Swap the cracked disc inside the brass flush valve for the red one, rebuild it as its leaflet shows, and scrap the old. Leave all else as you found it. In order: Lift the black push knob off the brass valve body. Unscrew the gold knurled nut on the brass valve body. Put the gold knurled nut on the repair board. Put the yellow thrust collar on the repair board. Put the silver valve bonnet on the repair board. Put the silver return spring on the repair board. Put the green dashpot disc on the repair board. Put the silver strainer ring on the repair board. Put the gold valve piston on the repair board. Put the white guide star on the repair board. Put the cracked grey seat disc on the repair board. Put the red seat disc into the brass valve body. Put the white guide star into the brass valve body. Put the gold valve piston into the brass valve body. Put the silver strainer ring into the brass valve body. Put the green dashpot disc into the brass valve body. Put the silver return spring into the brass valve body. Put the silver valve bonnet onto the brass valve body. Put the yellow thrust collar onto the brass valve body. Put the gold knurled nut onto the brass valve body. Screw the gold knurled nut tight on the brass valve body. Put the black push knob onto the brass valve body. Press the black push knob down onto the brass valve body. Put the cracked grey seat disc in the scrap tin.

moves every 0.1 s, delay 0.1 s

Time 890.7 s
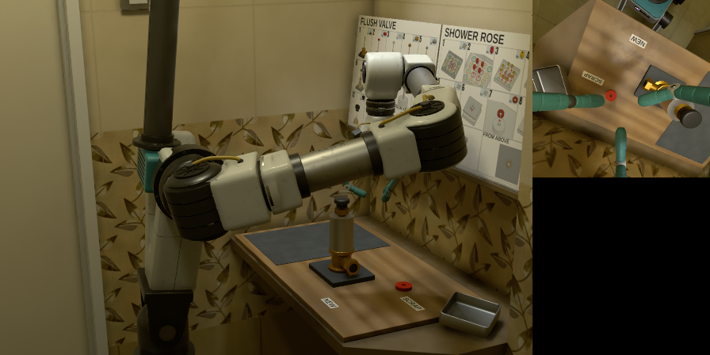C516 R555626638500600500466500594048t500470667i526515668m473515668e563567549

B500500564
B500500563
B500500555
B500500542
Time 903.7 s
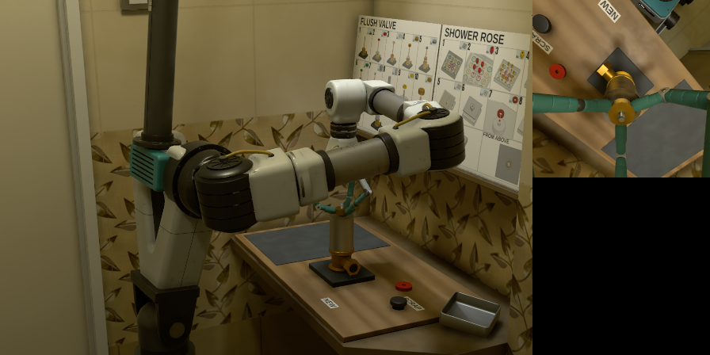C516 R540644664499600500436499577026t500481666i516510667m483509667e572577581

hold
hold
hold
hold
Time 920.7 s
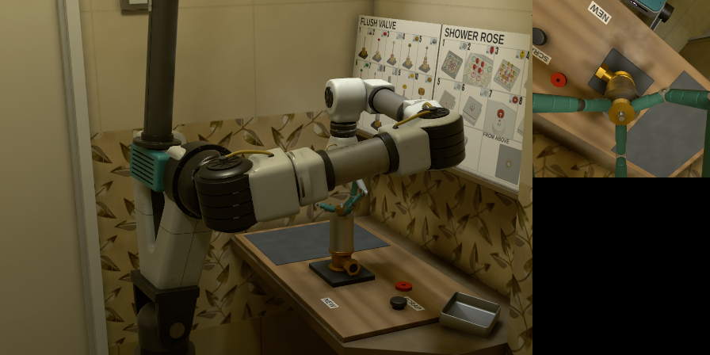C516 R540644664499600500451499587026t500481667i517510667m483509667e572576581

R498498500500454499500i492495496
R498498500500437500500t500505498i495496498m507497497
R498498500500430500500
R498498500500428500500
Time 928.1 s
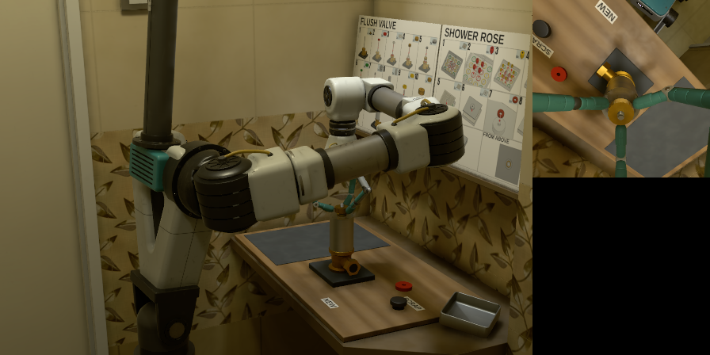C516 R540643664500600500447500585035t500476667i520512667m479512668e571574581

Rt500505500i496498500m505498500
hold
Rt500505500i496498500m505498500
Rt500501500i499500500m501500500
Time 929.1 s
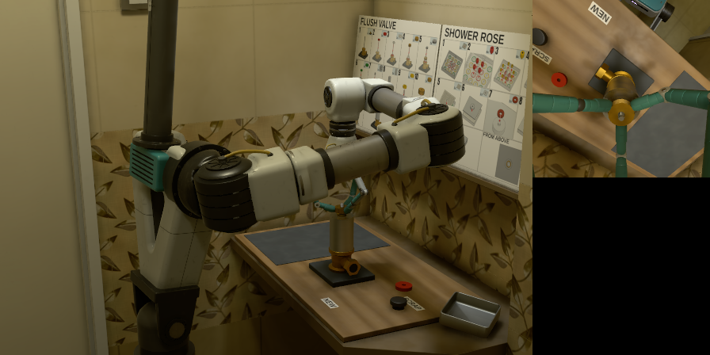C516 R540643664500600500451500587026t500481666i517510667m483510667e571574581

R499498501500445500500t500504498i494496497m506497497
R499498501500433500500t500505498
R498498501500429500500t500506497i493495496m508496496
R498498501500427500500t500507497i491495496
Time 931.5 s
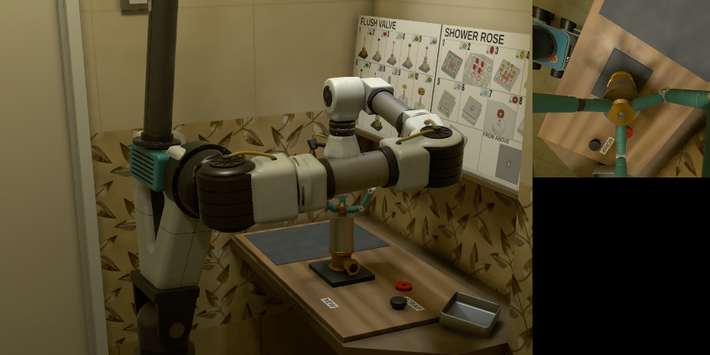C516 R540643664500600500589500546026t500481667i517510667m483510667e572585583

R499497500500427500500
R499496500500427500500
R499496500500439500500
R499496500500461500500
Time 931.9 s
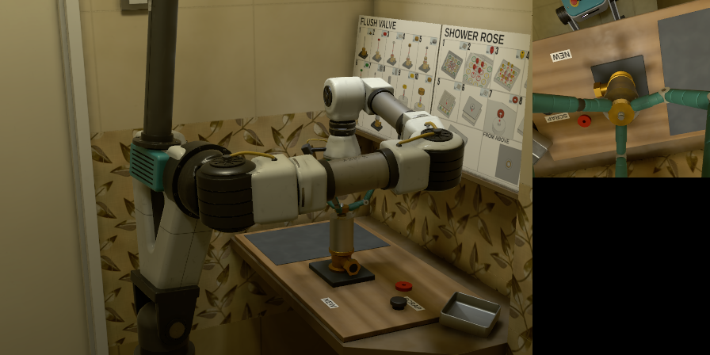C516 R540643664500600500525500597026t500481667i517510667m483510667e572586583

hold
hold
hold
hold
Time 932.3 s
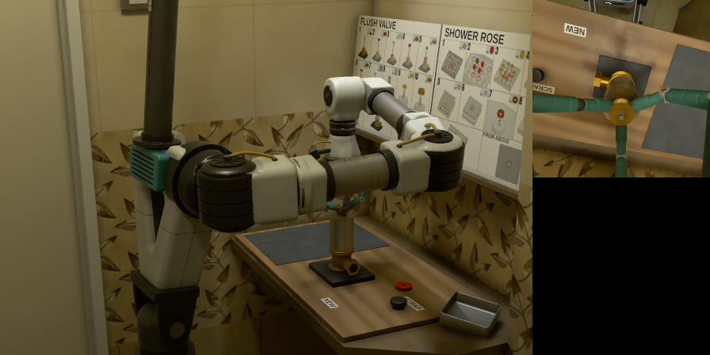C516 R540643664500600500492500600026t500481667i517510667m483510667e572587583

Rt500505497i493495496m507497497
Rt500502499i498498499m502499499
Rt500499500i500501500m499500500
Rt500499500i501501500m499500500
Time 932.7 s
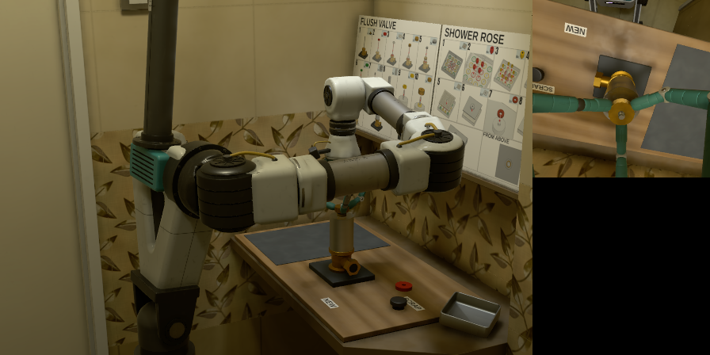C516 R540643664500600500491500600027t500481667i517510668m483510668e572587583

Rt500498500i501501500m498501500
Rt500498499i502501499m498501499
Rt500497499i502502499m498501499
Rt500498500
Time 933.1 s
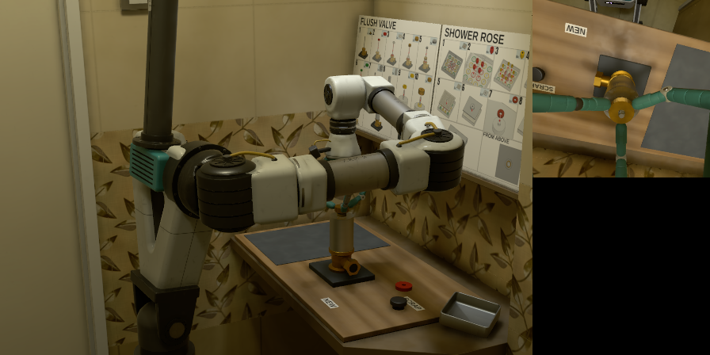C516 R540642664500600500492500600032t500478667i519511667m481511667e572586583

R498500500500504500500i501501500m499501500
R498500500500523500500
R498500501500545500500e500496499
R499499501500562500500t500499501m499500501
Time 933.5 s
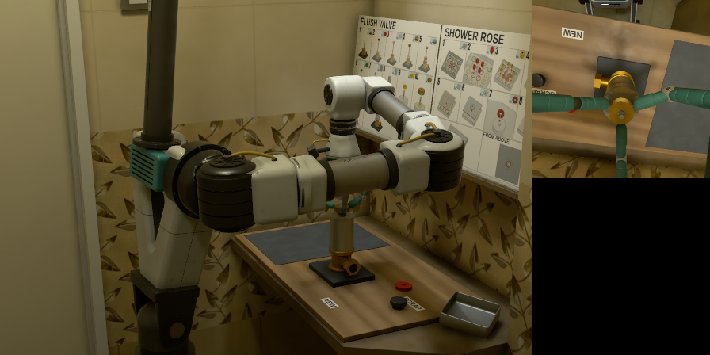C516 R540642664500600500498500600035t500476667i521513667m480512667e572586583

R499499500500570500500
R499499500500572500500
R498499500500573500500
R498499500500573500500
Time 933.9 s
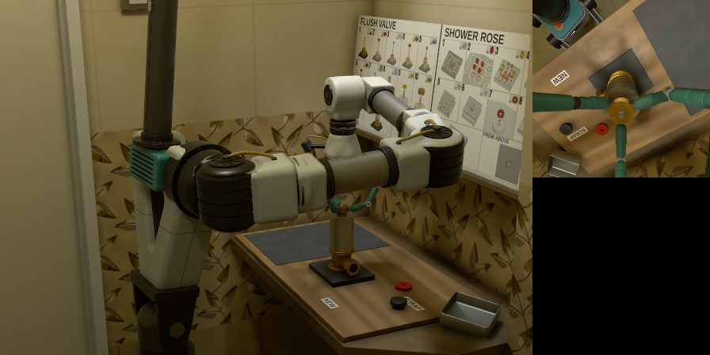C516 R540642664500600500574500567036t500475668i521513667m479512668e572585583

R498499501500573500500
R499499500500573500500
R499499500500573500500
R499499500500573500500
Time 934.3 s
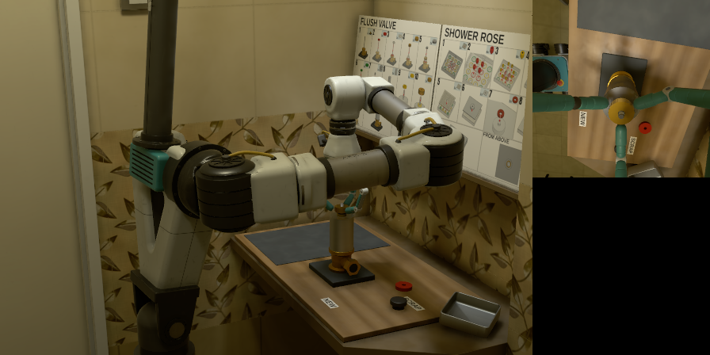C516 R540642664500600500600500490036t500475668i521513667m479512668e572584583

R498499500500573500500
R498499501500573500500
R498500501500573500500e500493498
R499500500500573500500
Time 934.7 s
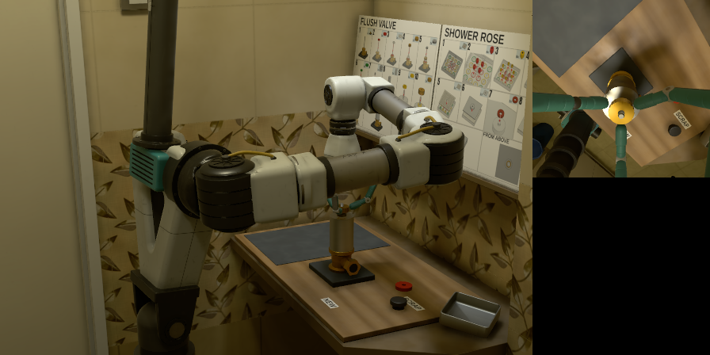C516 R540642664500600500560500420036t500475668i521513667m479512668e572583582

R499499500499573500500
R499499500499573500500
R499499501499573500500
R498500500500573499500
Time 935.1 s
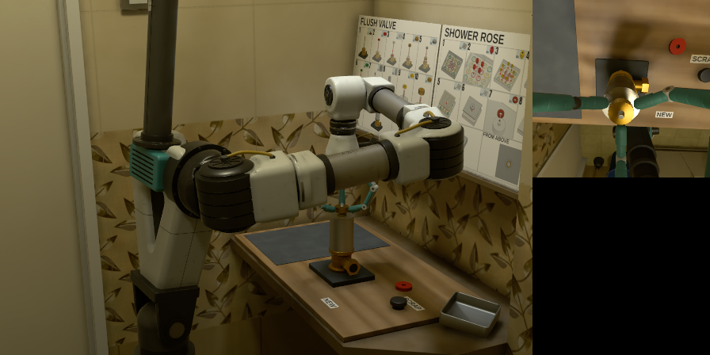C516 R540643664500600500480500402036t500475668i521513667m479512668e572581582

R498499500500574499500
R498499500500574500500
R499499501500573500500
R499499500500573500500
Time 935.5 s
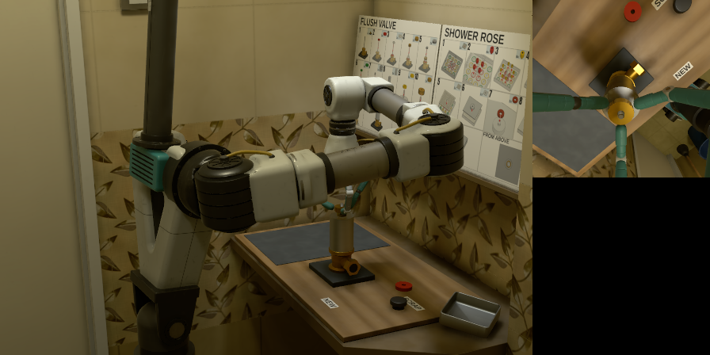C516 R540643664500600500414500450036t500475668i521513667m479512668e572579582

R499499500500573500500
R498499500500573500500
R498499500500573500500
R499500501500573500500e499492499
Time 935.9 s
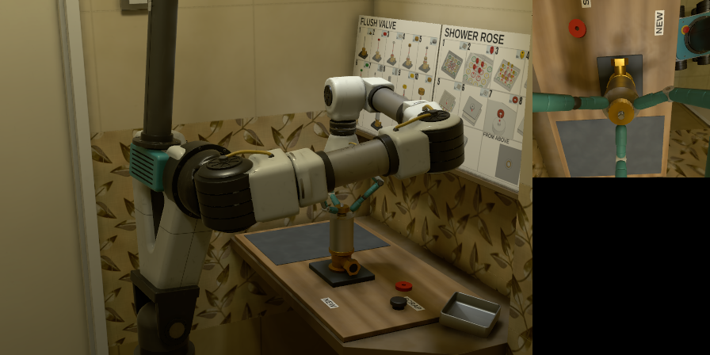C516 R540643664500600500405500530036t500475668i521513667m479512668e572577581

R499500500500569500500
R499499500500550500500
R498499500500528500500
hold
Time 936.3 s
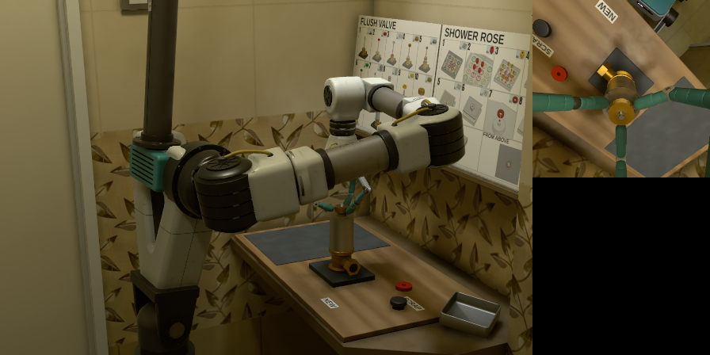C516 R540643664500600500447500585036t500475668i521513667m479512668e571575581

Rt500503500i498498501m503499500
Rt500505500i496497501m505498500
Rt500505500m505498500
Rt500505500i496497500m501500500
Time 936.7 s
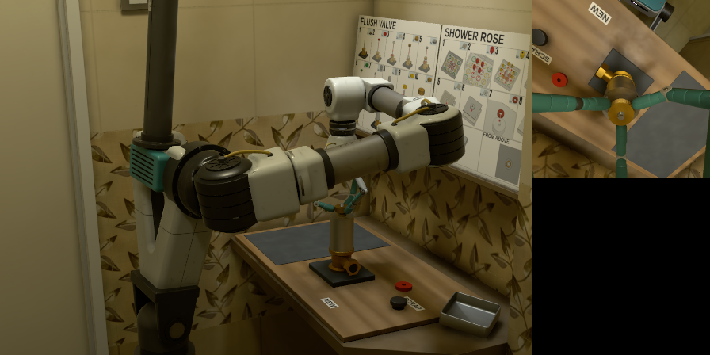C516 R540643664500600500452500588030t500479668i518510668m482511668e571574581

Rt500501499i499499499m501499499
Rt500504497i496497497m505497497
Rt500506496i493496496m508495496
hold
R499498500500496500500
R499498500500478500500
R499498500500457500500
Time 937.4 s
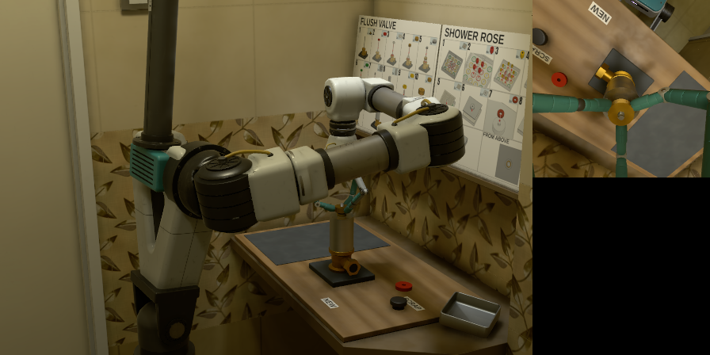C516 R540643664500600500451500587026t500481667i516510667m483510667e571574581

R499498500500441500500
R499498500500434500500
R499498501500432500500
R499498501500432500500
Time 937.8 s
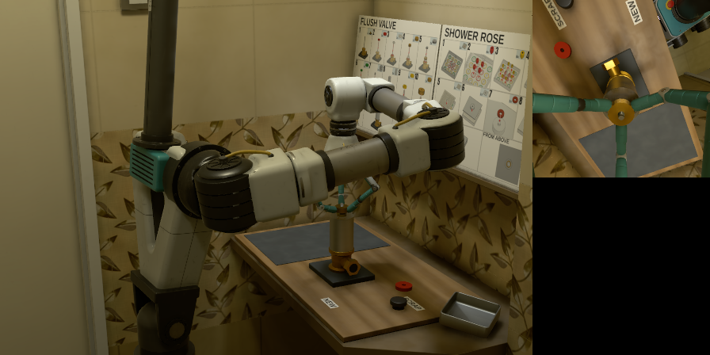C516 R540643664499600500412499547026t500481667i516510667m483510667e572577581

R498498501500432500500t500506497i492494496m509495496
R498498500500432499500t500505498i494495497m507496497
R498498500500431499500
R499498500500431500500i494496496
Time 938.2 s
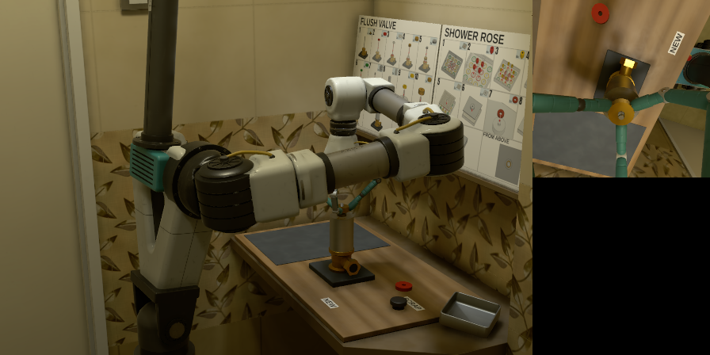C516 R540643664499600500402499481026t500481667i517510667m483510667e572579582

R499499500500431500500e501505499
R499499501500431500500t500506497i493495496m508496496
R498499500500431500500t500507496i492495495m509495495
R498498500500431500500t500508496i491494495m510494495
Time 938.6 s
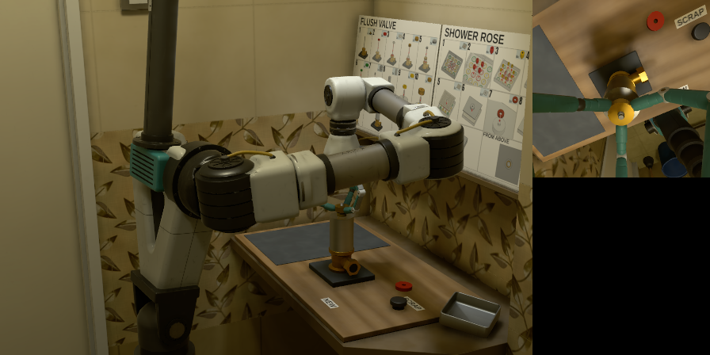C516 R540643664500600500453500412026t500481667i517510667m483510667e572580582

R499498500500431500500
R499497500500432500500i490495495m509494495
R498497501500432500500
R498497501500435500500
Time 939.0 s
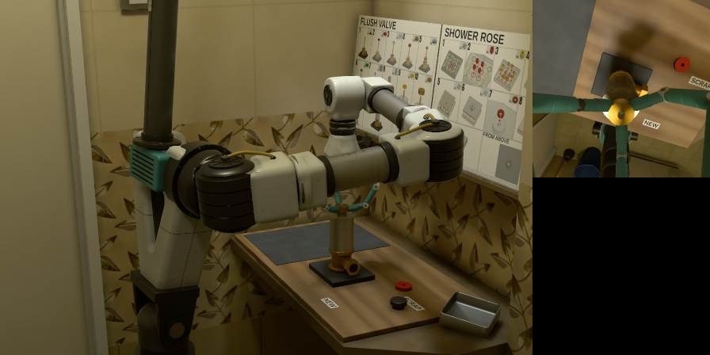C516 R540642664500600500529500404026t500481667i517509667m483510667e572582583

R498498500500453500500
R499499500500474500500
R499499500
Rt500504498i493496497m506496497
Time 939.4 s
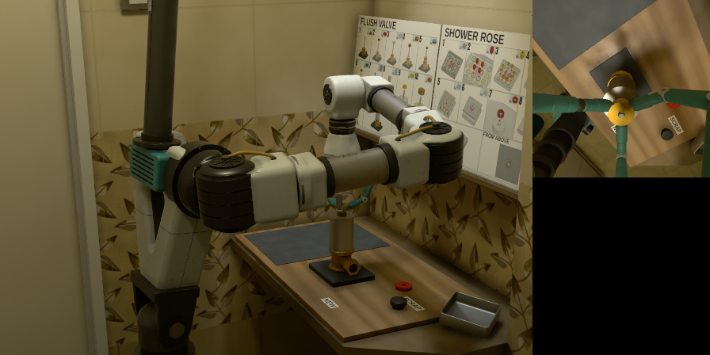C516 R540642664500600500577500437026t500481667i517510667m483510667e572583583

hold
hold
R498492500t500505498
R498484500
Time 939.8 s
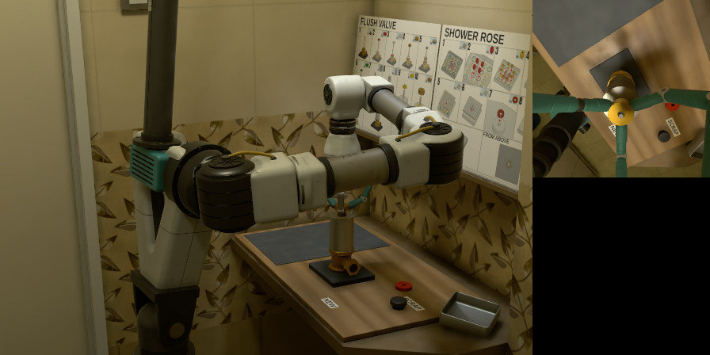C516 R540642664500600500579500438026t500481667i516510667m483510667e572583583

R498477500
R498476502
R495484508
R492496515t500506497i492495495m508495496
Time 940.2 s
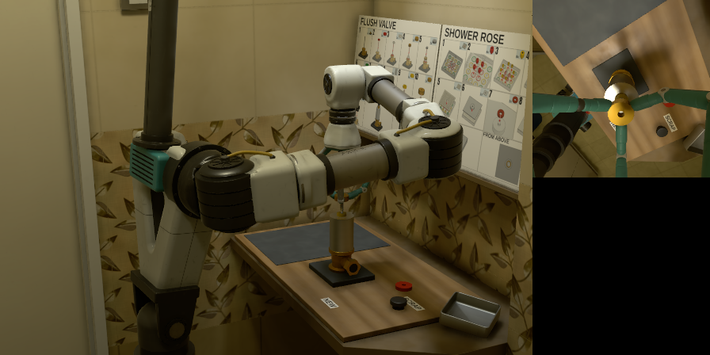C516 R540636664500600500579500438026t500481667i516510667m483510667e571580583

R486512526t500507497i491495495m509495496
R482524536m509495495
R479534541
R478540544
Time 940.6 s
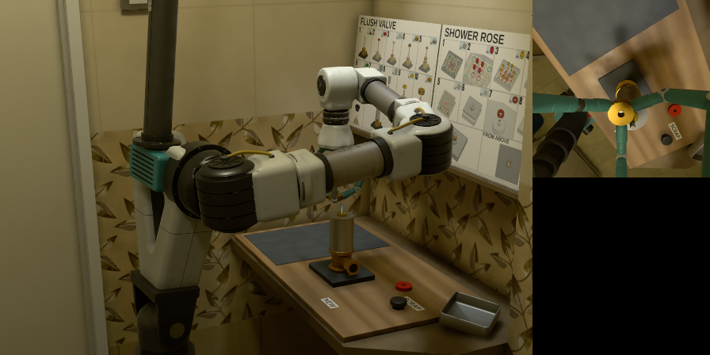C516 R536640673500600499579500438026t500481667i517509667m483510667e569581591

R479545542i490495495
R480549539
R482552535
R484555531
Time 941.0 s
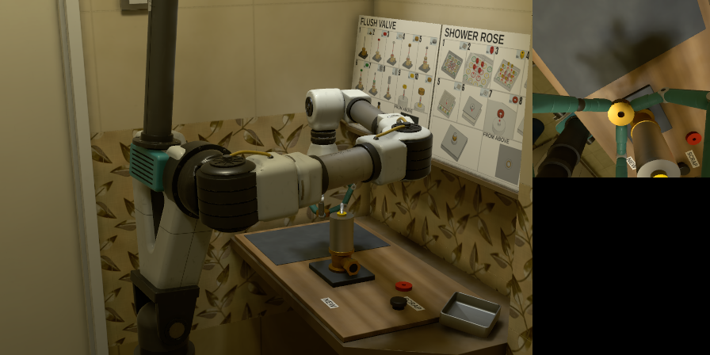C516 R530655687500600499579499438026t500481667i516510667m483510667e563588604

R488555524
R491553517
R494543509
R497532505
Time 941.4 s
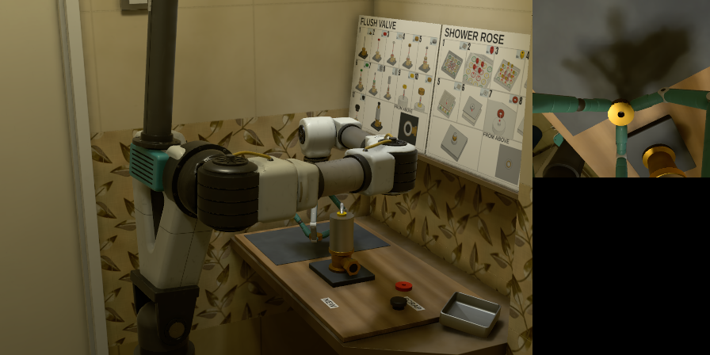C516 R526674695500600499579499438026t500481667i516510667m483510667e557597612

R498520502
R499512500t500505498i493496496m506496497
R499506500
R499503500t500504498i494497497m505497498
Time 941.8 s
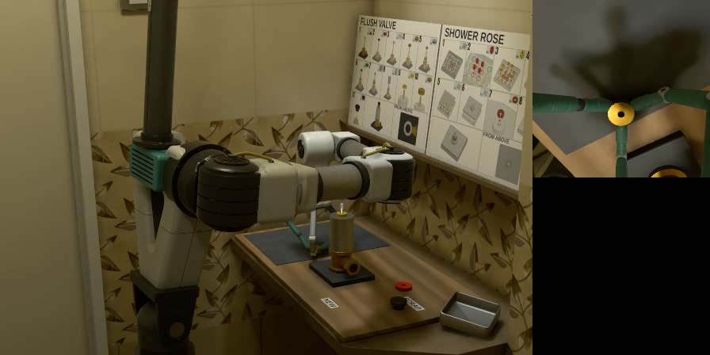C516 R526681696500600500579500438026t500481667i516510667m483510667e556602612

Rt500501499i498499499m502499499
Rt500499500i501500500m500501500
Rt500499500i501501500m499501500
Rt500498500i502501500m499501500
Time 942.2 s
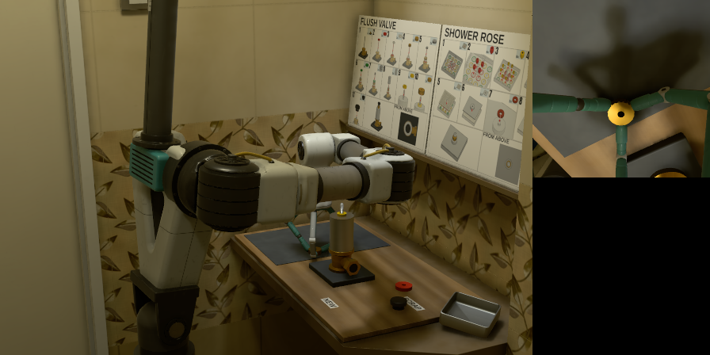C516 R526681696500600500579500438029t500479667i518510667m482511667e556602612

Rt500498500i502501500m498501500
Rt500495500i505503500m495502500
Rt500495500i505503500
hold
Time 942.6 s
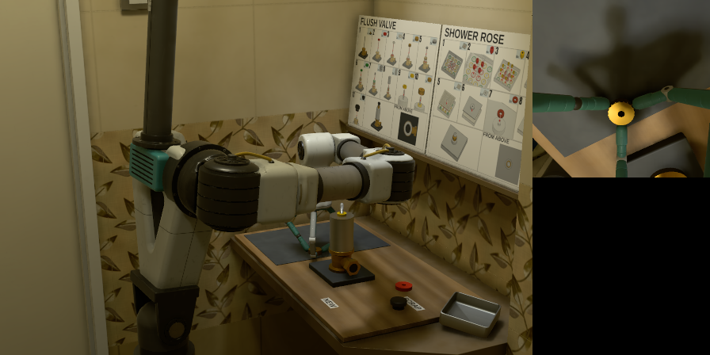C516 R526681696500600500579500438037t500475667i521512668m479513668e556602612

hold
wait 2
R498491500
R499481499t500502500i498499500m502499500
R501465495t500502499i497498499m503498499
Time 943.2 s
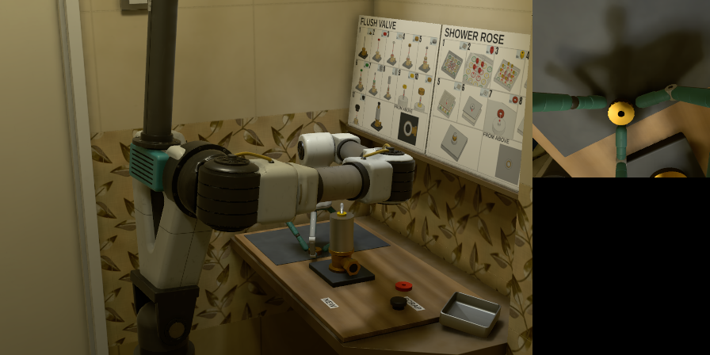C516 R526681696500600500579500438042t500473667i524514668m477514668e556602612

R504452489t500502500i498499500m502499500
R507442481t500502499i497498499m503498499
R510438475t500505498i494497497m506497497
R513438469t500500501i500500501m499500500
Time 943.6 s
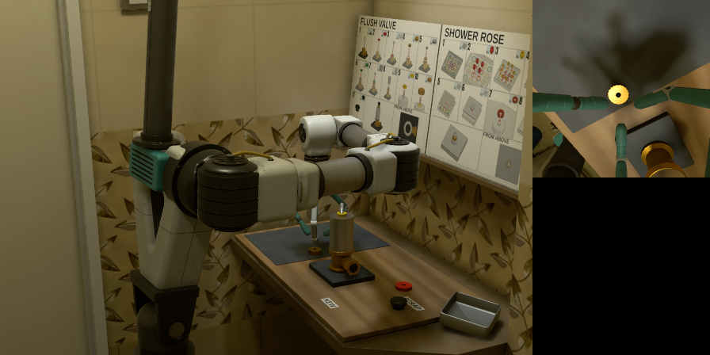C516 R527667693500600500579500438036t500475667i521512667m479512667e559595609

R515439465i502501501
R517442460m496502502
R519446458m499501501
R519457457
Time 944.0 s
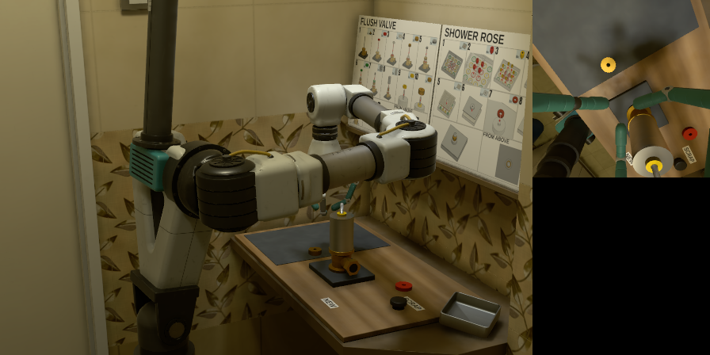C516 R531650683500600501579500438035t500476668i520512667m479512667e565585599

R518471458
R514495466
R510515476e511509475
R505527487e507512485
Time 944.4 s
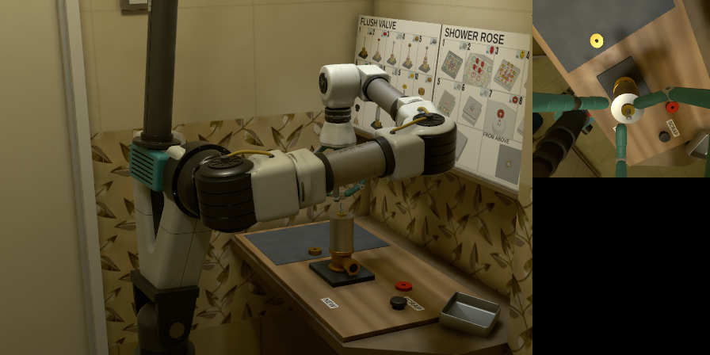C516 R538636668500600501579500438036t500476668i521512667m479512668e570580586

R501527494e505513490
R499518498
hold
hold
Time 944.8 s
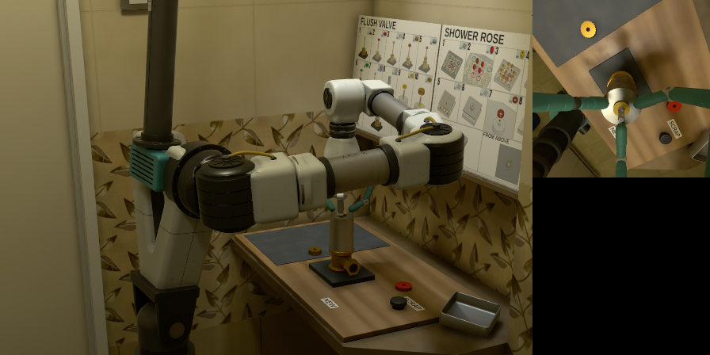C516 R540644664500600500579500438036t500476668i521512667m479512668e572584582

hold
Rt500503500i498499500m502499500
Rt500505500i496498500m504497500
Rt500505500m504497500
Rt500505500i496498500m504497500
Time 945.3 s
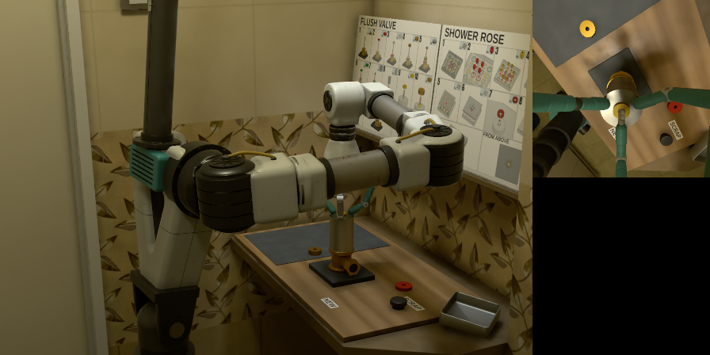C516 R540646664500600500579500438034t500477667i520512667m480512668e572584582

Rt500505500i496498500m505498500
Rt500505500i496498500m505498500
Rt500505500i496497500m505498500
Rt500500501i500499500m501499500
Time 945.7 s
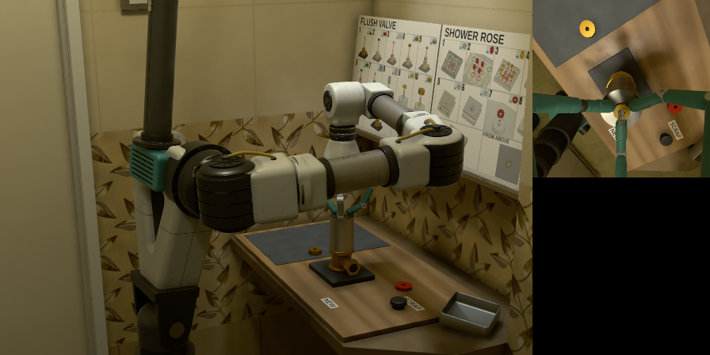C516 R540646664500600500579500438019t500485667i515509667m486508668e572584582

Rt500502499i497498498m503498498
Rt500504497i494497496m506496496
R499499500t500506495i492496495m508495494
R499492500t500506496m507495495
R499484500i493496497
